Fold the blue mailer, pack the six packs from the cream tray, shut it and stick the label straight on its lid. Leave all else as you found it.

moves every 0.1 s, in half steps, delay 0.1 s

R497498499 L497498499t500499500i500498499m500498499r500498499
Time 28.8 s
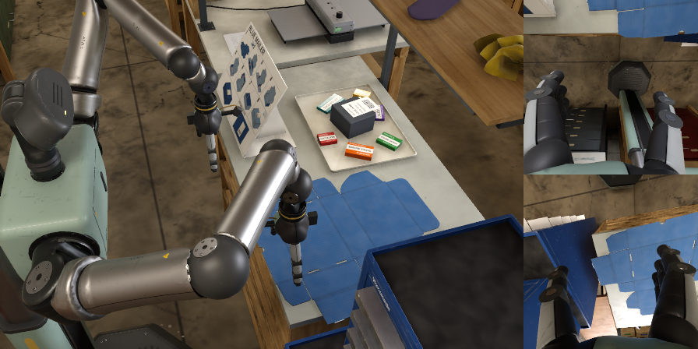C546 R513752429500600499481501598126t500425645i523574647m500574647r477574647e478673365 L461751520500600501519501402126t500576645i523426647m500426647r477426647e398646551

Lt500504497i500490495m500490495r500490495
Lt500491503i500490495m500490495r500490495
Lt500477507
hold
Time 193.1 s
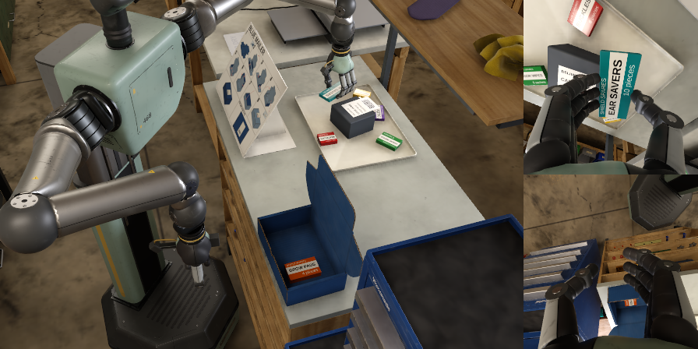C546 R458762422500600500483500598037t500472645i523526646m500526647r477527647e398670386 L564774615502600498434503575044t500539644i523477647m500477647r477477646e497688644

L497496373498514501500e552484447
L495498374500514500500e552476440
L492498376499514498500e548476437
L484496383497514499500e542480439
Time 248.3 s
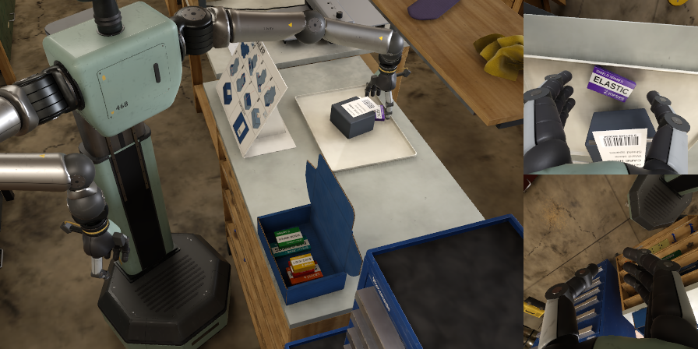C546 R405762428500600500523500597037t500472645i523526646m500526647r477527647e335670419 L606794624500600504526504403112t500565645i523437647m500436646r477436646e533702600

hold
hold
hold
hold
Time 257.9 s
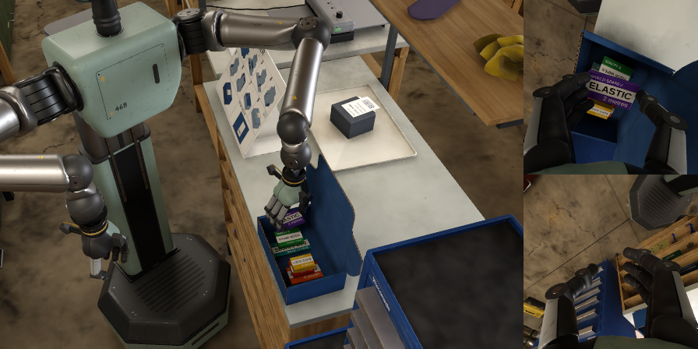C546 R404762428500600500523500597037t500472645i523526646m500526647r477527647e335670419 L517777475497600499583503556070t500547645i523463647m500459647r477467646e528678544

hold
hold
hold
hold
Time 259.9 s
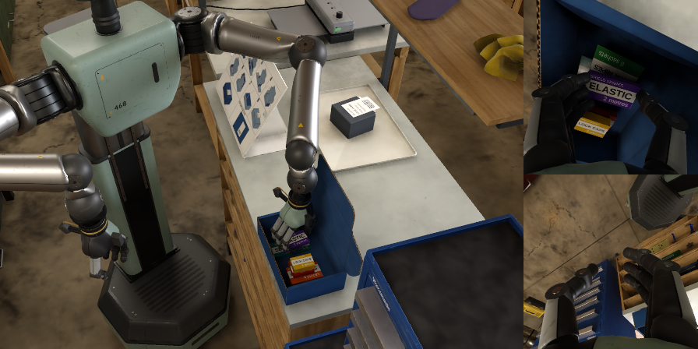C546 R404762428500600500523500597037t500472645i523526646m500526647r477527647e335669419 L521793472496600497583505556071t500547645i523463646m500459646r477467646e528687540

L499508506t500491500r500501500
L500500507m500509500
L499490510
L498490515
L495492519
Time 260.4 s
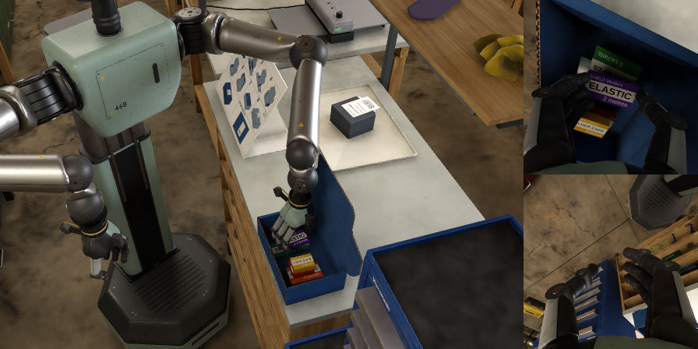C546 R404762428500600500523500597037t500472645i523526646m500526647r477527647e335670419 L521793473496600498583504556070t500547645i523462646m500459647r477468646e528687540

L494502518t500493500m500509499
L497506511m500508499
L499506506t500494500r500499500
hold
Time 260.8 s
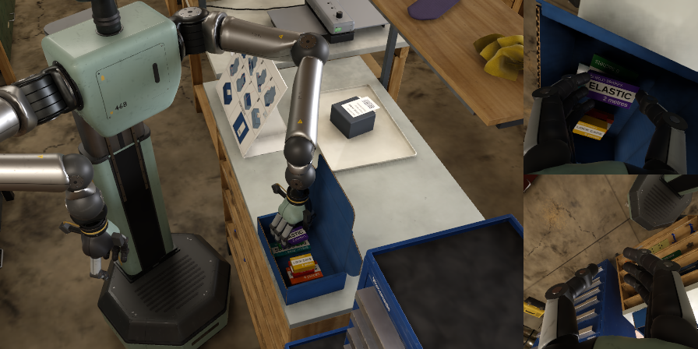C546 R404762428500600500523500597037t500472645i523526646m500526647r477527647e335670419 L520793476497600498583503556070t500547645i523463646m500459647r477468646e529687543

hold
L499502503
Lt500495500i500503500m500506500
Lt500498500i500501500m500502500
Lt500501500i500499500m500499500
Lr500499500
Lt500501500i500499500m500499500r500498500
Lt500501500i500498500m500498500
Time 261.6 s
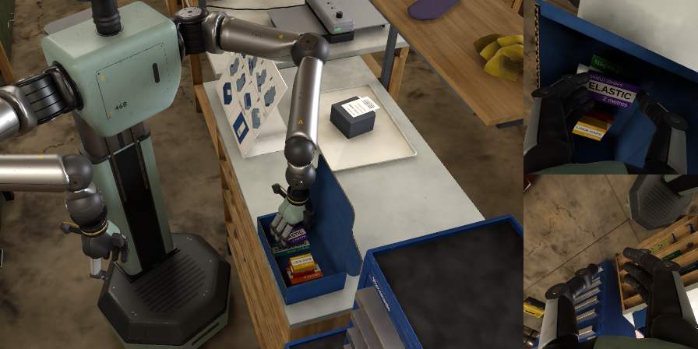C546 R404762428500600500523500597037t500472645i523526646m500526647r477527647e335670419 L520793476497600498583504556072t500548645i523462646m500458647r477467646e529687543

Lt500504500i500496500m500496500r500496500
Lt500507500i500489500m500491500r500491500
Lt500509500i500483500m500487500r500485500
Lt500506500i500487500m500488500r500485500
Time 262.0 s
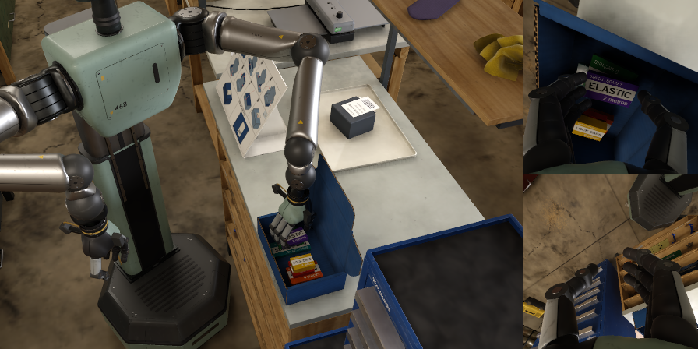C546 R404762428500600500523500597037t500472645i523526646m500526647r477527647e335670419 L520793476497600498583504556082t500552645i523455647m500453647r477461647e529687543

Lt500503500i500495500m500496500
Lt500499500m500501500
Lt500498500m500503500
Li500501500
hold
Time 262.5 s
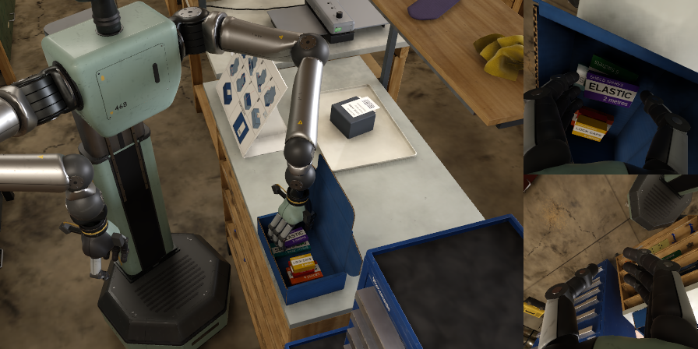C546 R404762428500600500523500597037t500472645i523526646m500526647r477527647e335670419 L520793476497600498583503556089t500554645i523447647m500447647r477448647e529687542

hold
L499496503
L499480503
L498458504
L493434507500494500500
L488424515500482500500e504456521
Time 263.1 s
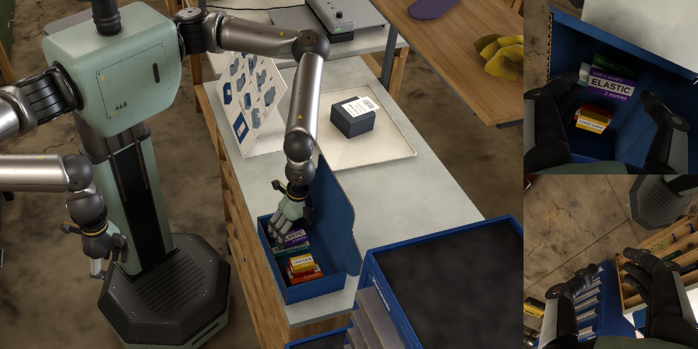C546 R404762428500600500523500597037t500472645i523526646m500526647r477527647e335670419 L520788476497600498583503556089t500554645i523447647m500448647r477448647e529685543

L483444527502458499500
L484476538503434501500
L485492544503422501500
L487498548503422501500e508500525
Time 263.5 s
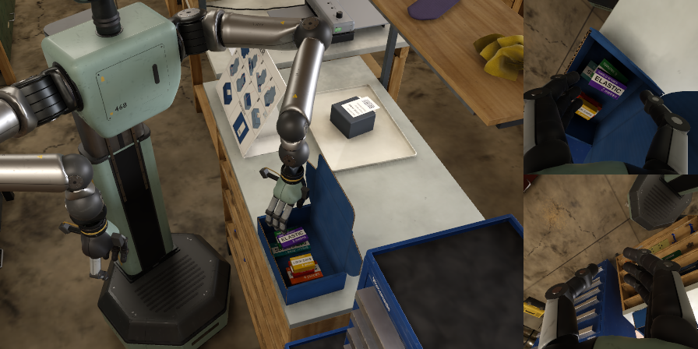C546 R404762428500600500523500597037t500472645i523526646m500526647r477527647e335670419 L516778482499600498556503583089t500554645i523447647m500448647r477448647e531680550

L486500553504422500500e508488528
L486502558503420501500e509498537
L489506563503420501500e512512547
L493504561503426501500e511514545
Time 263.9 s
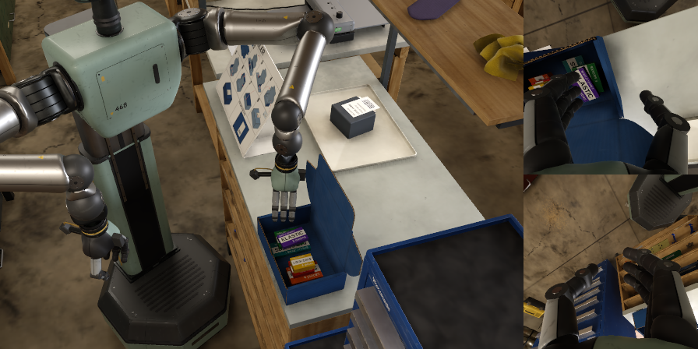C546 R404762428500600500523500597037t500472645i523526646m500526647r477527647e335670419 L513779493500600499500501600089t500554645i523447647m500448647r477448647e533679558

L496504540503454501500
hold
hold
L497498499500500500500
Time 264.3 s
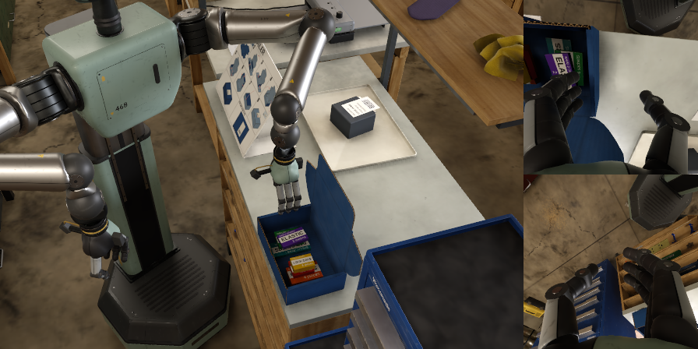C546 R404762428500600500523500597037t500472645i523526646m500526647r477527647e335670419 L513779500500600500472500596089t500554645i523447647m500448647r477448647e535681564

hold
L499498503
hold
hold
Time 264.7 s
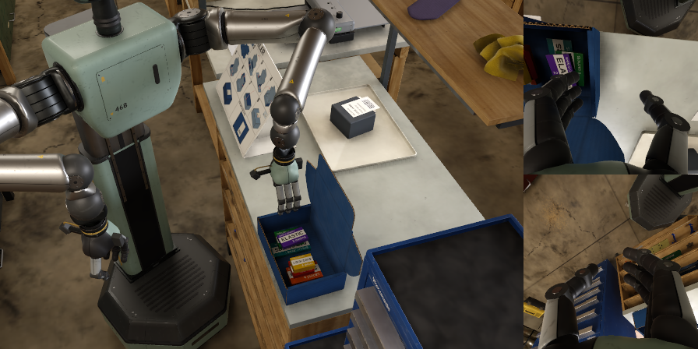C546 R404762428500600500523500597037t500472645i523526646m500526647r477527647e335670419 L513779500500600500472500596089t500554645i523447647m500448647r477448647e535681564

L499526506
L497552507
L499560506
L500554504
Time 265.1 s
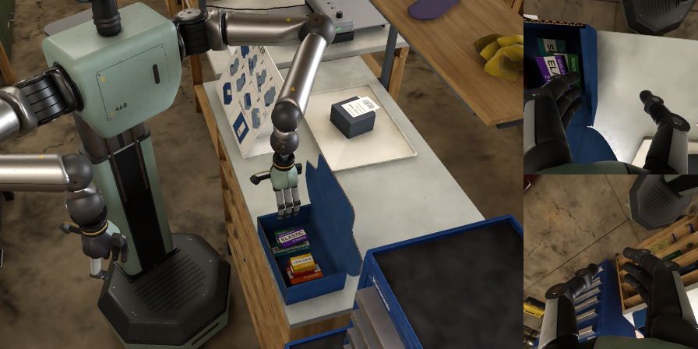C546 R404762428500600500523500597037t500472645i523526646m500526647r477527647e335670419 L512786500500600500472500596089t500554645i523447647m500448647r477448647e535684564

L498548504
L498540501e499516487
L500522493e497506483
L503508486
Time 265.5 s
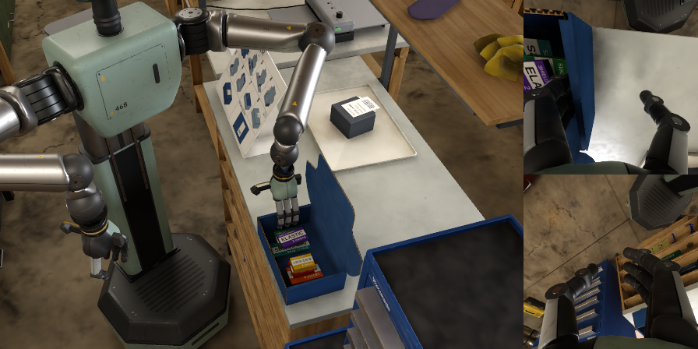C546 R404762428500600500523500597037t500472645i523526646m500526647r477527647e335670419 L512796500500600500473500596089t500554645i523447647m500448647r477448647e535690562

L504502483
L504498483
L504488495
L504478510
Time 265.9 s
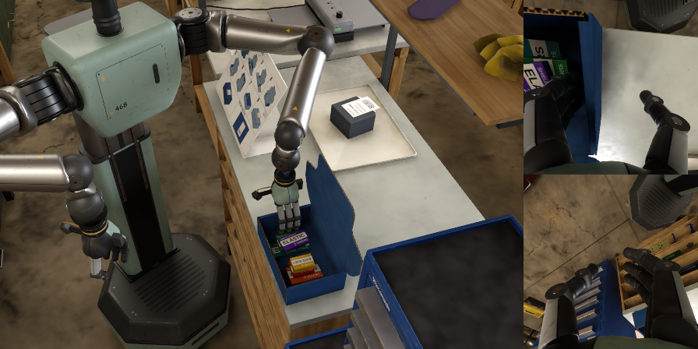C546 R404762428500600500523500597037t500472645i523526646m500526647r477527647e335670419 L514797497500600500473500596089t500554645i523447647m500448647r477448647e534690558

L502474522
L501476528
L498482527
L496492528
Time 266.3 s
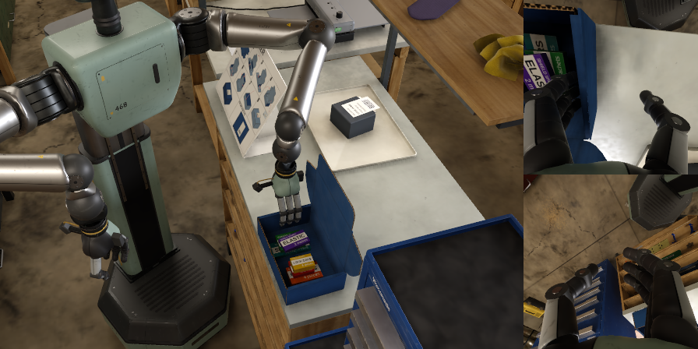C546 R404762428500600500523500597037t500472645i523526646m500526647r477527647e335670419 L514792501500600500472500596089t500554645i523447647m500448647r477448647e535688563

L493496537
L487498548
L484498554i500501500
L484498559
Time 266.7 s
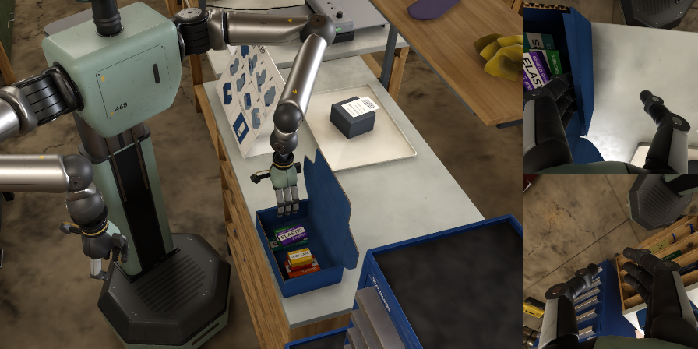C546 R404762428500600500523500597037t500472645i523526646m500526647r477527647e335670419 L512791509500600500473500596089t500554645i523447647m500447647r477448646e536688570

L486500558e501496539
L485500556
L484498554
L485498552i500502500
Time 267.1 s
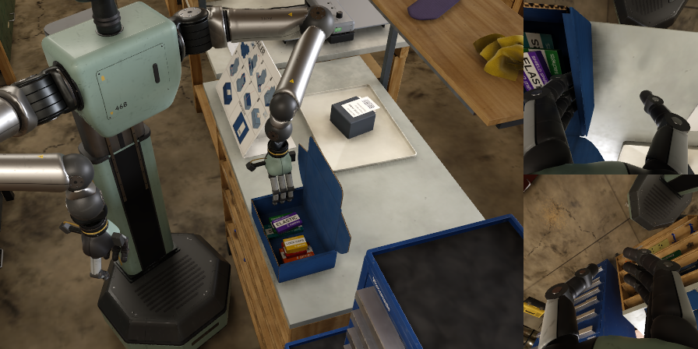C546 R404762428500600500523500597037t500472645i523526646m500526647r477527647e335670419 L509791521500600499473501596089t500554645i523447646m500447647r477448646e536688580

L487498541
L492500529
hold
hold
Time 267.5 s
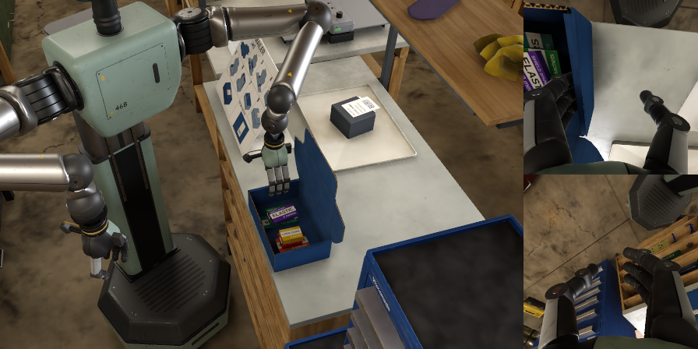C546 R404762428500600500523500597037t500472645i523526646m500526647r477527647e335670419 L506791528500600500473500596089t500554645i523448646m500447647r477448646e536689588

L498498501
Li500499500
L500490500t500498500i500502500m500501500r500502500
L500446493t500495500i500506500m500505500r500506500
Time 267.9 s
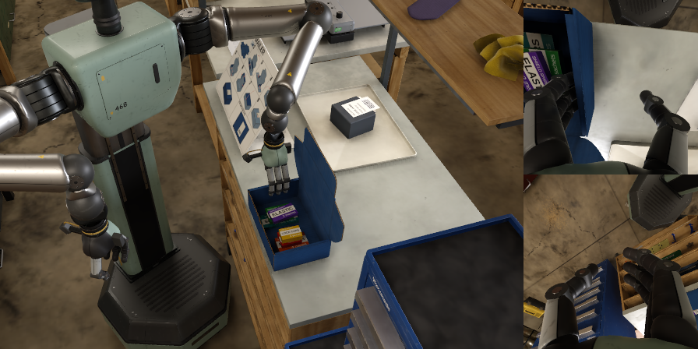C546 R404762428500600500523500597037t500472645i523526646m500526647r477527647e335670419 L506791528500600500473500596089t500554645i523448646m500448647r477448646e536689588

L499404484500504500500t500492500i500509500m500508500r500509500
L494404475500530500500t500489500i500511500m500511500r500511500e495434480
L487428468502560499500t500491500i500512500m500511500r500511500e496436460
L484442463501576497500t500493500i500512500m500512500r500511500e495446454
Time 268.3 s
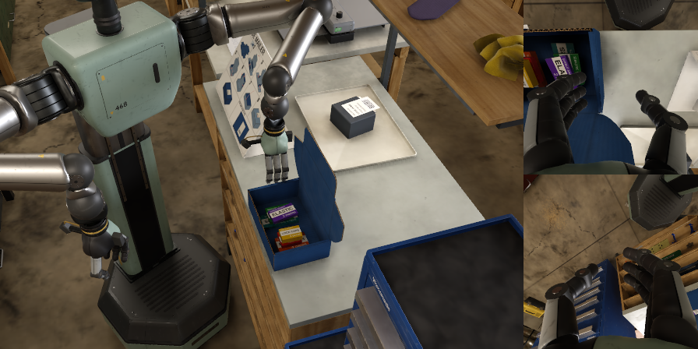C546 R404762428500600500523500597037t500472645i523526646m500526647r477527647e335670419 L506774524500600499488501599072t500546645i523458646m500456647r477458646e535680588

L482448459500582500500t500494500i500512500m500512500r500512500e490440452
L480450460500584500500t500494500i500510500m500512500r500511500e487438456
L480450460500584500500t500491500i500505500m500505500r500505500e487452456
L481452462500582500500t500490500i500504500m500505500r500504500e488464461
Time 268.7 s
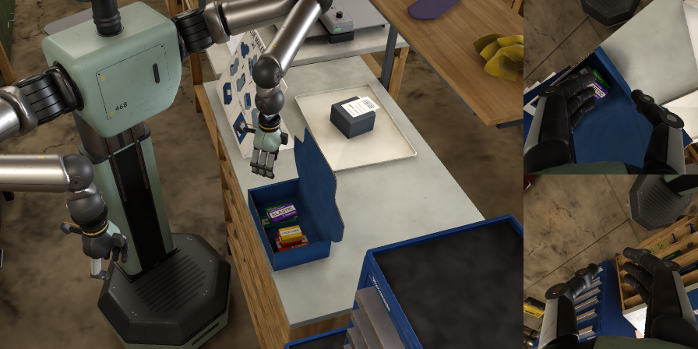C546 R404762428500600500523500597037t500472645i523526646m500526647r477527647e335670419 L502763515500600500547500588052t500539645i523471647m500470647r477470647e533667578

L484454463500576500500t500498500i500501500m500502500r500501500e487466463
L489470479500548500500t500491498i500507499m500507499r500507499
L496488493t500498500i500501500m500501500r500502500
Lt500495500
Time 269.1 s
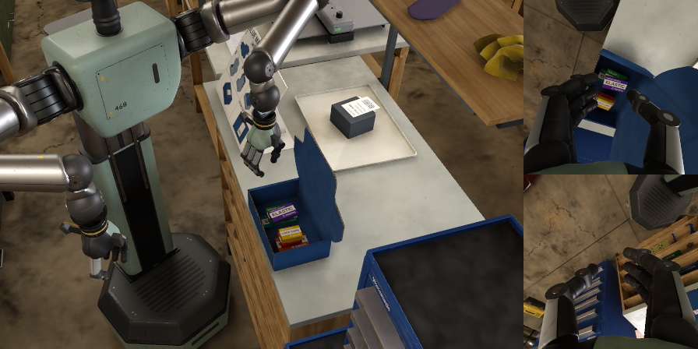C546 R404762428500600500523500597037t500472645i523526646m500526647r477527647e335670419 L500755509500600500581499559040t500532645i523475646m500475646r477474646e530660571

Lt500493499i500502500m500502500r500502500
L499500503t500499500i500499500m500499500r500499500
Lt500499500
hold
L497500502
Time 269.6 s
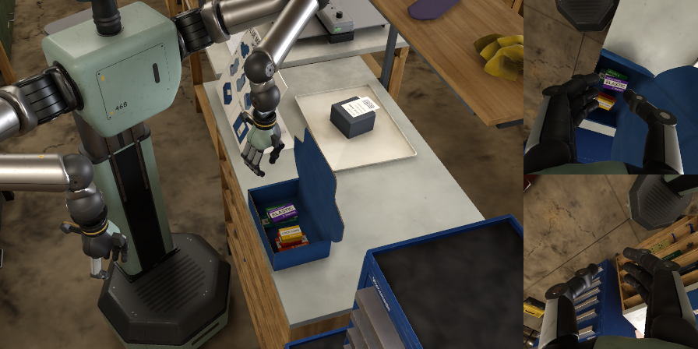C546 R404762428500600500523500597037t500472645i523526646m500526647r477527647e335670419 L500755509500600500581500559036t500528644i523475646m500474647r477475646e530660571

hold
hold
hold
B500499502
B501496508
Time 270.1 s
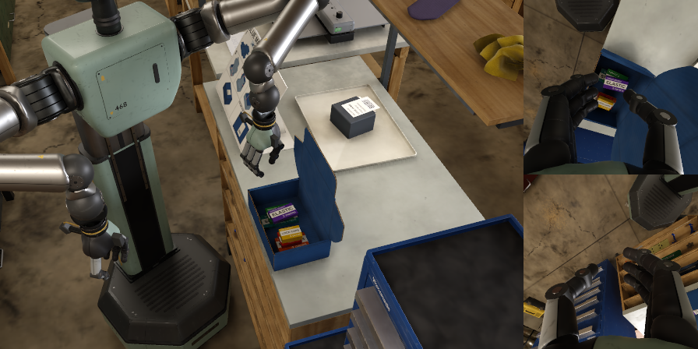C546 R404762428500600500523500597037t500472645i523526646m500526647r477527647e335670419 L500756509500600500581500559037t500528645i523474646m500473647r477474646e530660570

B501491517
B502485526
B503481534
B504476542
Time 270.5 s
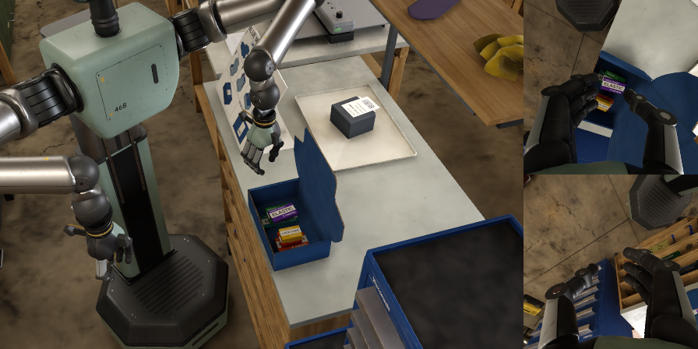C546 R408762426500600500518500598037t500472645i523526646m500526647r477527647e339670414 L499756511500600500578500563037t500528645i523474646m500473647r477474646e527660574

B504472549
B505469556
B506466563
B507462569
